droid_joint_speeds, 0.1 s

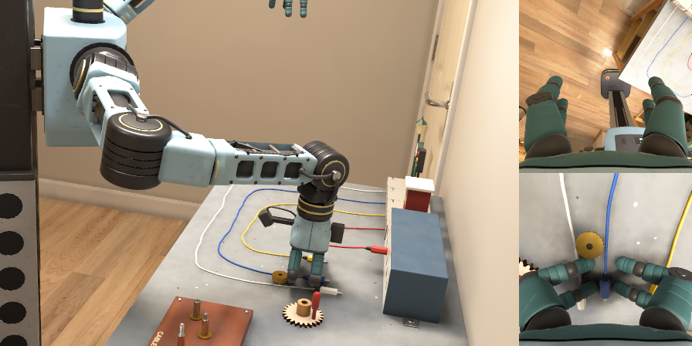R joints -19 85 12 101 85 -85 -56, 389 -484 -7, -3 2 -100, 40 91 0, 22, tips 19 -19 109, 19 19 109, -19 18 108, -19 -19 108. L joints 139 6 -134 37 -34 111 -68, 530 153 377, 0 0 -100, 0 -100 0, 112, tips 19 66 131, 19 -66 131, -19 -66 131, -19 66 131. Torso joints 637. Base. Camera -19 -1430 582, 29 89 -36, 96 -28 9

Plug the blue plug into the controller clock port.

[0.00, -0.01, 0.01, 0.00, 0.00, 0.00, -0.01, 0.80, 0.000, 0.000, 0.000, 0.000, 0.000, 0.000, 0.000, 0.000, 0.000, 0.000, 0.000, 0.000, 0.00, -0.01, 0.00, -0.01, 0.00, 0.00, 0.00, 0.00, 0.000, 0.000, 0.000, 0.000, 0.000, 0.000, 0.000, 0.000, 0.000, 0.000, 0.000, 0.000, -0.001, 0.000, 0.000, 0.00]
